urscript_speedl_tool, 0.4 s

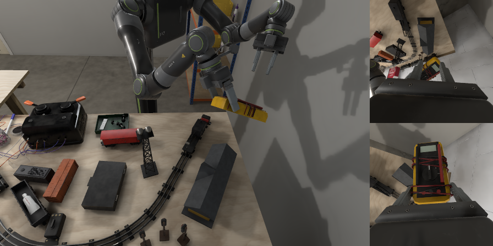R 157 404 477, 47 81 -36, 30 -52 -80, 95. L 311 375 654, -23 80 -56, 87 -9 -49, 42. Camera 824, 5 72 69, 100 -6 0

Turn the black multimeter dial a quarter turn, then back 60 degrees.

speedl(in_tool([0.212, -0.028, 0.014, 0.16, 0.29, -0.46]), a=5) # right
rq_move(57) # right
speedl(in_tool([-0.061, 0.013, -0.028, -0.27, 0.06, 0.63]), a=5) # left
rq_move(157) # left
